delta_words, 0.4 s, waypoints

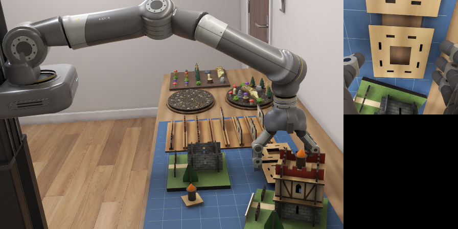R 278 567 985, 1 100 0, 100 -1 -2, 123, tips 0 -75 176, 30 72 178, 0 72 178, -30 72 178. Base. Camera 624, -3 37 93, 100 8 0

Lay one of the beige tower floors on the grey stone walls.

R down 21 tipaway 0 close 6t500503500i500497501m500497501r500497501 B500500500
